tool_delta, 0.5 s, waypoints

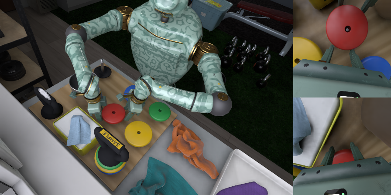R -112 727 464, 15 99 2, -12 0 99, 50. L 12 727 479, -30 95 -3, -13 -1 99, 50. Base. Camera 782, 11 77 62, 99 -15 0

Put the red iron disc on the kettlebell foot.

R491500502500500500500 L509500504500500500500 B500500500
